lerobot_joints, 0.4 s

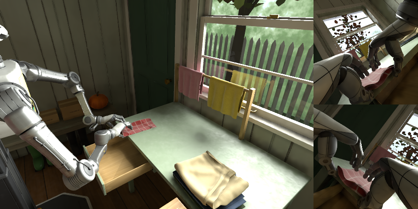R joints 20 25 -63 87 -56 -39 97, 606 -10 813, 59 20 -78, 74 25 63, 54, tips 13 17 134, 25 87 136, 6 86 135, -11 85 131. L joints 56 39 -117 87 -60 -63 147, 600 62 819, 63 -35 -70, -61 34 -72, 40, tips 14 -23 134, 25 -79 135, 7 -80 135, -12 -79 132. Torso joints 798. Base. Camera 193 -1049 1598, 48 74 -46, 83 -55 -2
{"right_j1.pos": 20.2, "right_j2.pos": 25.0, "right_j3.pos": -62.7, "right_j4.pos": 86.9, "right_j5.pos": -56.4, "right_j6.pos": -39.4, "right_j7.pos": 97.0, "right_grip.pos": 52, "right_thumb_x.pos": 13.0, "right_thumb_y.pos": 16.8, "right_thumb_z.pos": 134.2, "right_index_x.pos": 24.6, "right_index_y.pos": 87.4, "right_index_z.pos": 135.8, "right_middle_x.pos": 6.1, "right_middle_y.pos": 86.5, "right_middle_z.pos": 135.2, "right_ring_x.pos": -11.1, "right_ring_y.pos": 85.3, "right_ring_z.pos": 131.2, "left_j1.pos": 56.2, "left_j2.pos": 39.3, "left_j3.pos": -116.6, "left_j4.pos": 86.6, "left_j5.pos": -60.3, "left_j6.pos": -63.2, "left_j7.pos": 147.1, "left_grip.pos": 39, "left_thumb_x.pos": 14.1, "left_thumb_y.pos": -23.2, "left_thumb_z.pos": 134.1, "left_index_x.pos": 24.7, "left_index_y.pos": -78.8, "left_index_z.pos": 135.1, "left_middle_x.pos": 6.8, "left_middle_y.pos": -80.3, "left_middle_z.pos": 135.0, "left_ring_x.pos": -11.7, "left_ring_y.pos": -79.3, "left_ring_z.pos": 131.7, "t1.pos": 798.2, "forward.pos": 0.0, "left.pos": 0.0, "turn_left.pos": 0.0}

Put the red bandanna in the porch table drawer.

{"right_j1.pos": 19.6, "right_j2.pos": 25.5, "right_j3.pos": -62.7, "right_j4.pos": 88.4, "right_j5.pos": -56.0, "right_j6.pos": -39.9, "right_j7.pos": 96.1, "right_grip.pos": 39, "right_thumb_x.pos": 14.3, "right_thumb_y.pos": 22.6, "right_thumb_z.pos": 134.2, "right_index_x.pos": 24.7, "right_index_y.pos": 78.7, "right_index_z.pos": 135.9, "right_middle_x.pos": 6.1, "right_middle_y.pos": 78.5, "right_middle_z.pos": 135.2, "right_ring_x.pos": -11.1, "right_ring_y.pos": 77.6, "right_ring_z.pos": 131.2, "left_j1.pos": 56.1, "left_j2.pos": 39.4, "left_j3.pos": -116.6, "left_j4.pos": 87.2, "left_j5.pos": -60.3, "left_j6.pos": -63.5, "left_j7.pos": 146.7, "left_grip.pos": 27, "left_thumb_x.pos": 14.6, "left_thumb_y.pos": -29.5, "left_thumb_z.pos": 133.1, "left_index_x.pos": 24.7, "left_index_y.pos": -74.6, "left_index_z.pos": 134.8, "left_middle_x.pos": 6.6, "left_middle_y.pos": -76.8, "left_middle_z.pos": 134.7, "left_ring_x.pos": -11.7, "left_ring_y.pos": -74.1, "left_ring_z.pos": 131.7, "t1.pos": 799.1, "forward.pos": 0.0, "left.pos": 0.1, "turn_left.pos": 0.0}
